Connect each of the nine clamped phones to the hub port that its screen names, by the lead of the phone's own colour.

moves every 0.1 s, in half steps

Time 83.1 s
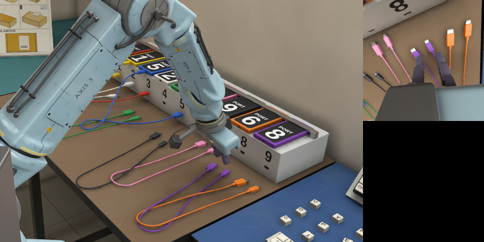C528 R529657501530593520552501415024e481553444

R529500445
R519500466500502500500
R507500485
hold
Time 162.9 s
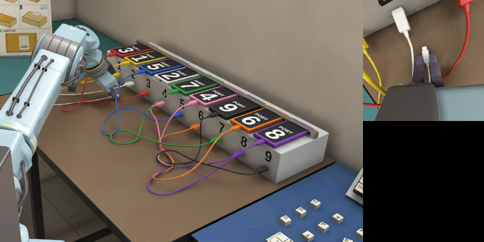C528 R452665599540588526551502414011e433604507

R507442483
R509418487
R515404487500498500500
R532412477500494500500e531434469
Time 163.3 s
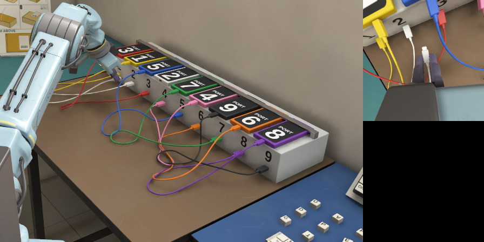C528 R454647595540588527552502414011e435592502

R553428465498490500500
R576462451498488500500
R582494445500486500500
R584518447500488500500
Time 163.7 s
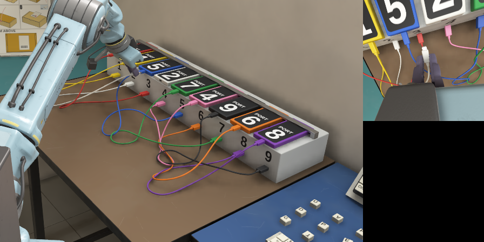C528 R471641585538587530560501420011e447577493

R575526457500490500500
R553522481500492500500
R534512499
R515506507
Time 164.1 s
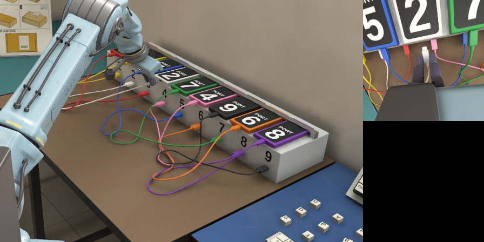C528 R481645581537588531563501422011e456575488

hold
hold
hold
R504498504
R509498507
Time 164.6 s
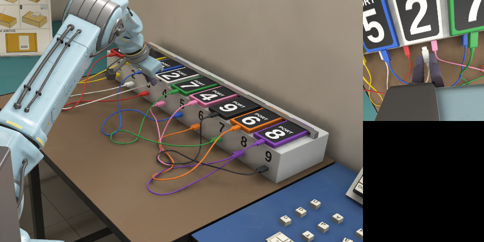C528 R481644582537587531563501422011e456576489

R511500509
R513502509
R519502508502498498500
R527504510
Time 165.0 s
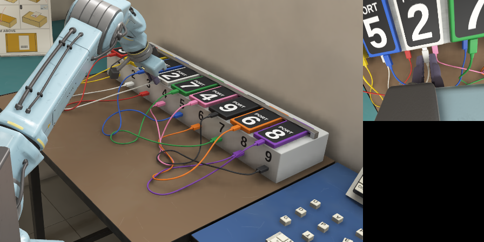C528 R483644583537587532563501423011e457578490

R535504509504498496500
R537506507504500496500
R539506507503500494500
hold
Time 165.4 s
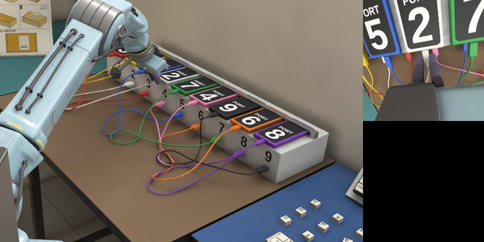C528 R484644584536587532564502423011e458579490

hold
R527504506501502494500
R516504503502502496500
R508502501500502498500
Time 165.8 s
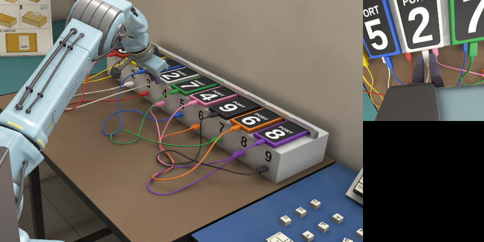C528 R484644584536587532564502423011e457579490

R500500498e502500500
R500500498
R500500498
hold
hold
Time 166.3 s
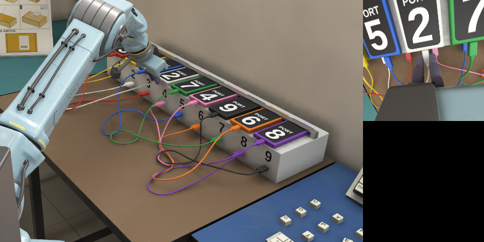C528 R484644584537587532563501423011e458579490

R498500498498500502510
R498500498498500502509
hold
hold
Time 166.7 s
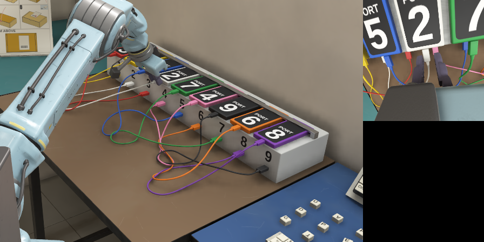C528 R484644584536588531563501423020e458579490

R498494498
R494486497
R485468491
R475446484
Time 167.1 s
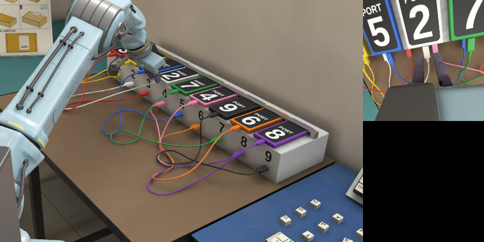C528 R482641583536588531563501423020e457576489

R461436471500500500503
R448440456498500502500
R435456445494500505507
R425472440493500507500
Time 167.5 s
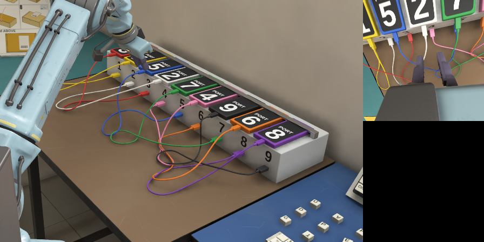C528 R471629574535589530563501423027e452563481

R420482439493500509504e478448458
R420486435493500509500e480452458
R424486438495500506503e478456460
R429488444495500506500
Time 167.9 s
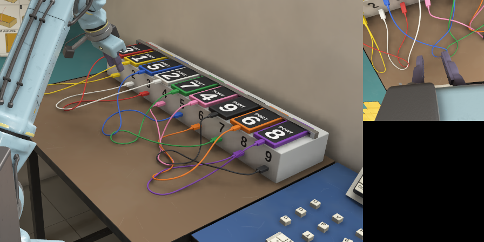C528 R454626560530592526563501423035e446552471

R444490455495500506500
R461494469
R481498486496500502500
R494500495
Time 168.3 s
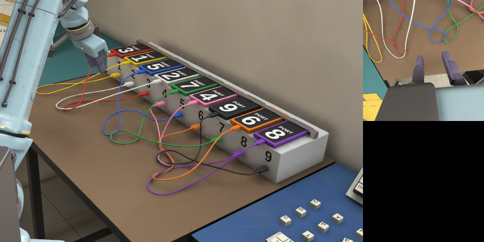C528 R445624553527593524563501423035e443547467

hold
hold
R500500500
hold
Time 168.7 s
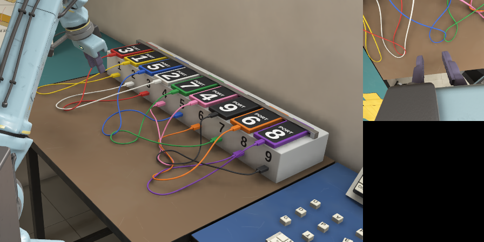C528 R445624553527593523563501423035e443547467

hold
hold
hold
hold
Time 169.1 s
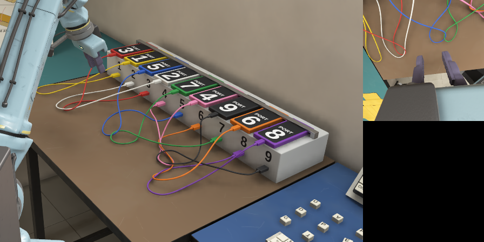C528 R445624553527593523563501423035e443547467

done
